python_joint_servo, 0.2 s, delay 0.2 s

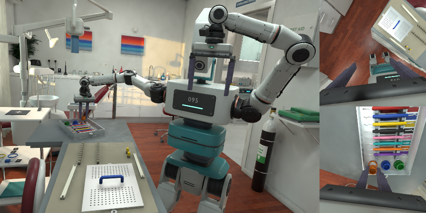R joints 68 118 -88 63 -83 74 -114, 54 -826 54, -10 -17 -98, 87 -50 0, 28. L joints 156 27 -103 95 -31 104 -112, 287 103 400, 0 0 -100, 0 -100 0, 128. Torso joints 367. Base. Camera 1075 347 497, -85 -48 -21, -50 86 9
right.servo_j([1.189, 2.055, -1.543, 1.096, -1.454, 1.295, -1.990])
right.gripper.move(0.028)
left.servo_j([2.719, 0.477, -1.803, 1.657, -0.536, 1.815, -1.951])
left.gripper.move(0.128)
torso.move(0.367)
base.move(0.000, 0.000, 0.000)

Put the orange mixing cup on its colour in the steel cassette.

right.servo_j([1.210, 2.037, -1.627, 1.093, -1.435, 1.229, -1.983])
right.gripper.move(0.000)
